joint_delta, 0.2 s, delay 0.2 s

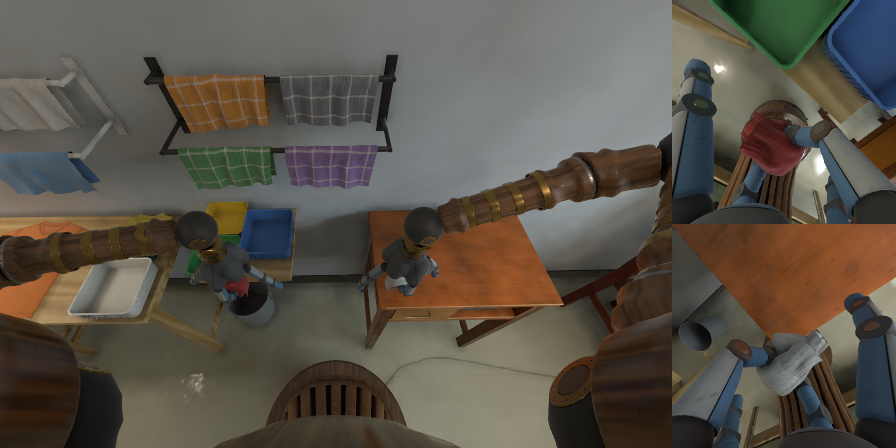R joints 47 93 -126 136 65 -63 -96, 427 -187 120, 0 0 -100, -99 -16 0, 10, tips 0 -16 175, 115 0 177, 0 13 174, -116 0 177. L joints 74 80 -119 137 -119 79 66, 416 293 120, 0 0 -100, 100 -5 0, 11, tips 0 9 176, 129 0 171, 0 -21 175, -124 0 174. Torso joints 406. Base. Head 0 54. Camera 108 0 860, 58 0 -82, 0 -100 0

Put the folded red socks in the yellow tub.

R500500500500500500500490t500503498i501500500m500494497r500500500 L500500500500500500500489t500498499i501500500m500504498r495500497 B500514500
